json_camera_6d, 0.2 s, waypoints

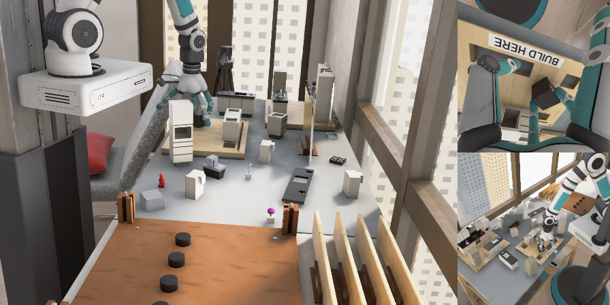R -128 -120 1526, -6 92 39, 64 -26 72, 83, tips 0 -49 146, 113 -37 129, 29 40 147, -29 40 146, -112 -37 129. Base. Camera 518, 4 -93 -37
{"arm": {"position": [-0.128, -0.120, 1.526], "rotation": [-0.765, -0.292, 0.574, 0.641, -0.262, 0.721], "gripper": 0.083, "thumb": [0.000, -0.049, 0.146], "index": [0.113, -0.037, 0.129], "middle": [0.029, 0.040, 0.147], "ring": [-0.029, 0.040, 0.146], "little": [-0.112, -0.037, 0.129]}, "base": [0.000, 0.000, 0.000]}

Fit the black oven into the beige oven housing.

{"arm": {"position": [-0.128, -0.118, 1.527], "rotation": [-0.769, -0.287, 0.572, 0.636, -0.253, 0.729], "gripper": 0.080, "thumb": [0.000, -0.048, 0.146], "index": [0.113, -0.036, 0.129], "middle": [0.027, 0.039, 0.146], "ring": [-0.026, 0.039, 0.147], "little": [-0.112, -0.037, 0.130]}, "base": [0.000, 0.000, 0.000]}
